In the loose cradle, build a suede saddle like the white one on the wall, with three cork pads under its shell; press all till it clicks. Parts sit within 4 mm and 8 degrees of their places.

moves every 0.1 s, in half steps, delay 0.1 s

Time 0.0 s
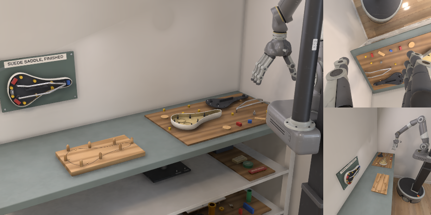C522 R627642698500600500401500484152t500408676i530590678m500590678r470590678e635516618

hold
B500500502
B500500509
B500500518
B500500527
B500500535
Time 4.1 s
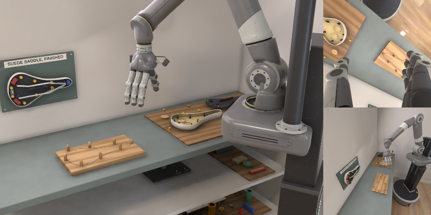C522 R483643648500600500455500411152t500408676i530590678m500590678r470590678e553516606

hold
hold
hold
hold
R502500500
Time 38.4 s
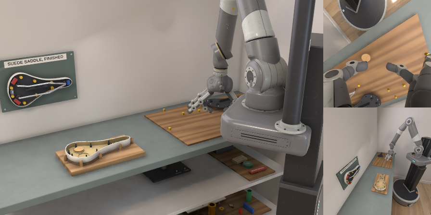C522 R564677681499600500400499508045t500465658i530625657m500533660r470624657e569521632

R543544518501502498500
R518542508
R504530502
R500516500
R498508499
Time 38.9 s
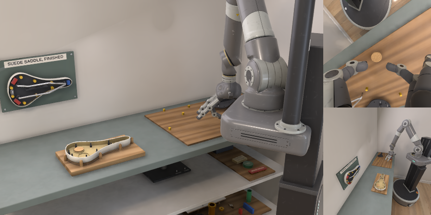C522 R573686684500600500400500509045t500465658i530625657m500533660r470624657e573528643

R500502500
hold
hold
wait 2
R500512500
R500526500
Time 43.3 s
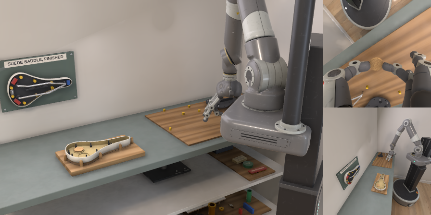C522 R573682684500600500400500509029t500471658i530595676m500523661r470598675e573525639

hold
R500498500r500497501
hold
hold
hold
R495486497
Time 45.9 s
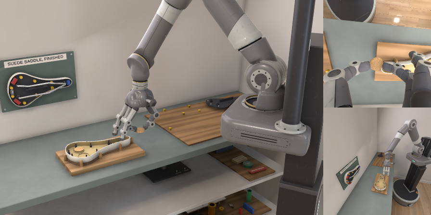C522 R474677633496600494417494444029t500471658i530595676m500523661r470594676e532530613

R393500446500478504500
R392500443500478504500
R392498443498480504500
R395500447497480505500
R402502450499480506500
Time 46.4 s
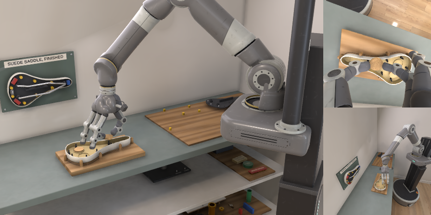C522 R441677617496600492432491427029t500471658i530595676m500523661r470594676e515543608

R420514458500484504500
R444526469501490503500
R469530486499494502500
R490526498
R500516500
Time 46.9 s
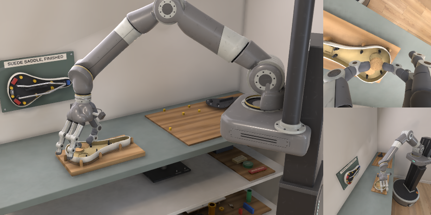C522 R425682608495600492441490420029t500471658i530595676m500523661r470594676e507553605

R500506500501500503500
hold
hold
hold
hold
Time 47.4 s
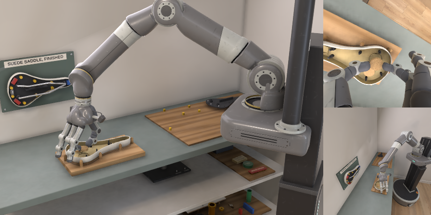C522 R424684608494599492441490420029t500471658i530595676m500523661r470594676e506554605

hold
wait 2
R498512499
R499524497
R499526497
R498520499
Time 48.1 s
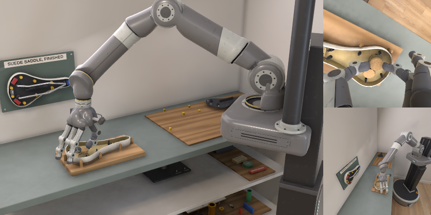C522 R424686608494599492441490420029t500471658i530595676m500523661r470594676e505556605

R500514500
R501508503
R501504503
hold
R502500501
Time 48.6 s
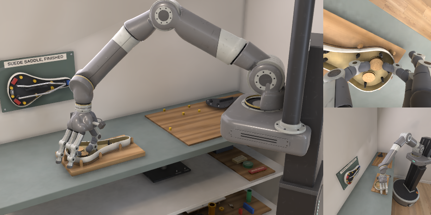C522 R424690608494599492441490420029t500471658i530595676m500523661r470594676e504558606

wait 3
Rt500503499m500494498
Rt500501500m500499500
Rt500498500m500502500
Rt500497500m500503500
Rt500495500i500502499m500506500r500502499
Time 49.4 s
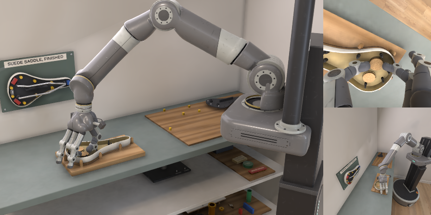C522 R424690608494599492441490420030t500470658i530595676m500524661r470594676e504558606

Rt500498500i500515492r500515492
Ri500517491r500517491
Ri500516490r500516490
Ri500511493m500502499r500511492
Ri500507495r500507495
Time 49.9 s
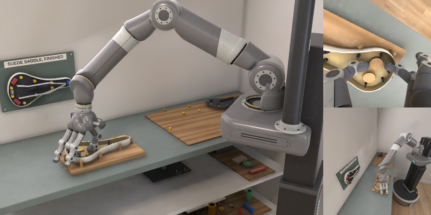C522 R424690608494599492441490420038t500467658i530611668m500529661r470611668e504558606

R500494500
R500484500
R500472500t500501500i500503497m500500501r500503498
R502462501i500505496r500505496
R502464501i500506496m500499500r500505496
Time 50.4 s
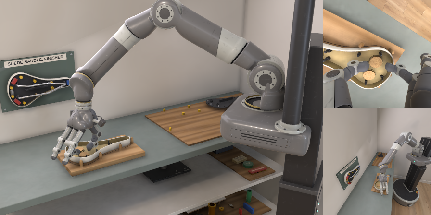C522 R424687608494599492441490420039t500468658i530618662m500530660r470619662e505556606

R500474500i500504497r500504497
R500486500
Ri500501499r500501499
R500498500i500503497
hold
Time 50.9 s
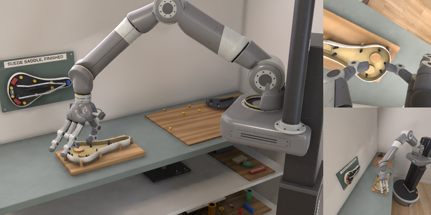C522 R424681608494599492441490420038t500468658i530622660m500530660r470624658e507552605

Rr500503498
Ri500504496
Rr500502498
Rr500501499
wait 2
R509486504500504500500t500505500i500503497m500495500
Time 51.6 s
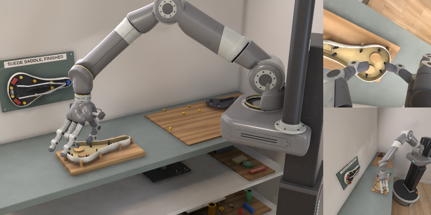C522 R424681608494599492441490420038t500468658i530622660m500530660r470625657e507552605

R523476513498510499500
R549480527499522497500m500495500
R575490539500532496500t500503500m500496500e535454501
R593496547500540496500t500503500e543450502
R605498555498544495500t500500499i500503497m500498499r500499501e549450509
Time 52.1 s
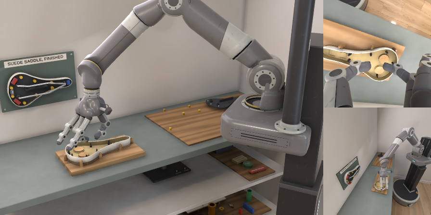C522 R435677614494600492429490430028t500473658i530621660m500524660r470625657e513544606

R610500558498546495500t500502498i500501499m500494498r500495504
R610500558498546495500t500500499i500504497m500499500r500500501
R610500558498546495500t500502499i500503498m500496499r500498502
R610500558498546495500t500501501i500504496m500503501r500503498
R610500558501546494500
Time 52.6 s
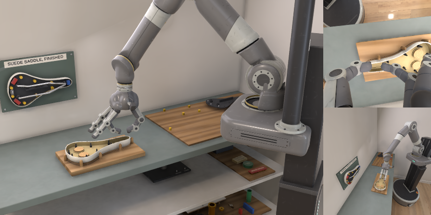C522 R464677629494600493406492467022t500475657i530623659m500520659r470623658e527532609

R608500557501546494500i500503497
R608500557498546495500i500503497
R610500558498546495500
R610500558500548496500
R608500557500548496500
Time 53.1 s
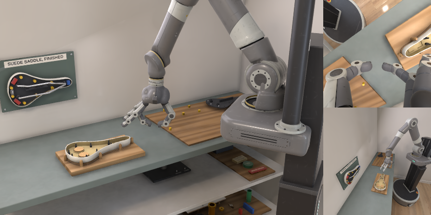C522 R498677646495600494401496517023t500475658i530621661m500522660r470625657e542524615

R608500557500546496500i500503497
R610500558500546496500
R610500558500546496500
R608500557500546496500i500503497
R608500557500546496500e521500521
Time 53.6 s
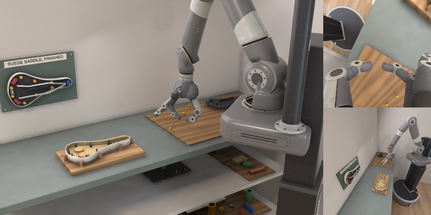C522 R529677662496600496419499559023t500475658i530619662m500522660r470625657e552521622

R608500557500546496500i500503497e520502524
R608500557500546496500i500503497
R610500558500546496500i500503497
R610500558502546496500
R610500558502546496500i500505496
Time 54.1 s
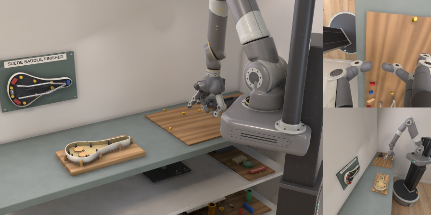C522 R559677678497600497453502588023t500476658i530616664m500522660r470625657e560523630

R608500557502546496500
R608500557502548496500i500506495
R608500557502548496500i500505496
R610500558502546496500i500505496
R610500558501546498500
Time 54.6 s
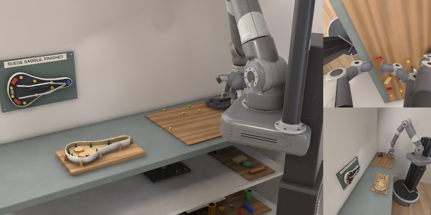C522 R586677692498600498492502600023t500476658i530621660m500522660r470625657e566527640

R606500556501546498500
R599502553503542497500i500502498
R587508545503536497500
R563526531503526499500
R537542519501516498500
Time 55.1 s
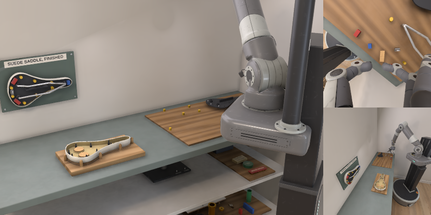C522 R617678707500600499535501593023t500476658i530623659m500522660r470625657e575539655

R515542509501508498500
R504530502
R498516499
R498506499
hold
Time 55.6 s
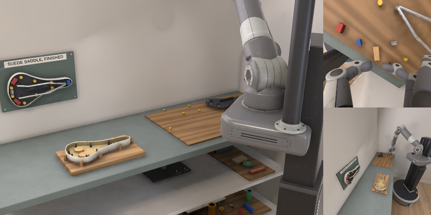C522 R620687709500600500541500591023t500476658i530623659m500522660r470625657e577544660

R500500500
hold
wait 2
R503512499
R503526497
R503538497
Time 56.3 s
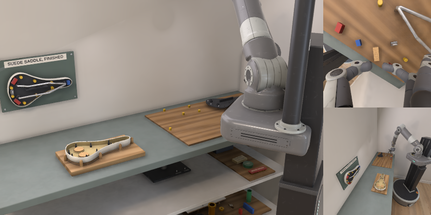C522 R620688709500600500540500591023t500476658i530623659m500522660r470625657e577544660

R503542499e504526520
R501534498e503522517
R501522498e505514509
R502510501e503506503
hold
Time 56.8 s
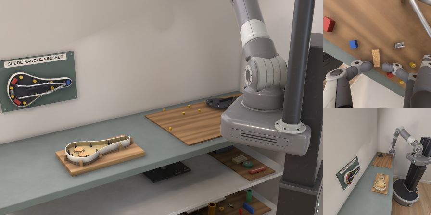C522 R621697709500600500540500591023t500476658i530623659m500522660r470625657e578550665

R500500500
hold
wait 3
Rt500505500i500502498m500495500
hold
Rm500495500
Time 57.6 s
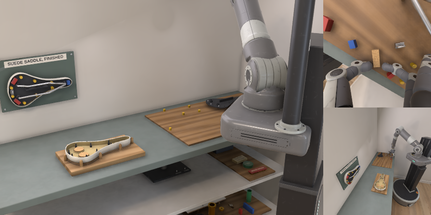C522 R621697709500600500540500591022t500476658i530623659m500522660r470625657e579550665

Rt500503500m500495500
Rt500503500m500495500
Rt500503500m500495500
Rt500500499m500499499
Rt500502498i500500499m500495497r500497502
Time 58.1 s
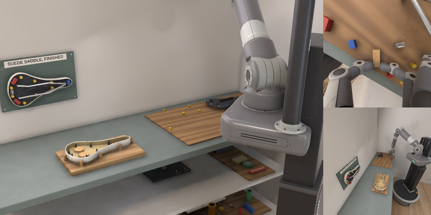C522 R621697709500600500540500591011t500481659i530622659m500515661r470625657e579550665

Rt500504497i500496503m500493496r500493506
Rt500503498i500495504m500495497r500493506
R500492500t500505498i500496503m500493497r500492506
R500476500t500505497i500497502m500492496r500492506
R498454499t500506497i500498501m500491496r500492506
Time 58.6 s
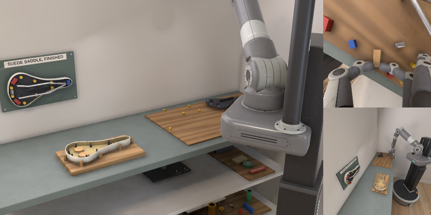C522 R621697709500600500540500591010t500481658i530613667m500515660r470617663e579550665

R500436500i500499500m500490496r500492505
R500440500i500501499r500492505
R500458500i500502498m500490495r500493504
R500478500r500493504
R500490500
